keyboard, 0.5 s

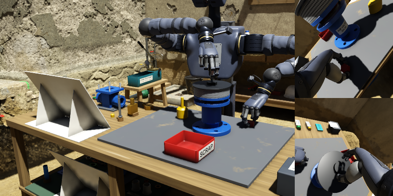R 256 279 1292, 0 100 0, -1 0 -100, 56, tips 15 11 124, 24 82 125, 6 82 125, -10 40 66, -21 39 60. L 431 507 1313, 0 100 0, 86 0 50, 26, tips 14 -25 124, 24 -66 125, 6 -67 125, -10 -43 56, -22 -42 51. Camera 536, -1 27 96, 100 5 0

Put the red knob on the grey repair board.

R> a1 f24 w1 L> z17 thumb 0 13 1 index 0 -13 1 middle 0 -13 1 ring 0 1 3 little 0 1 2
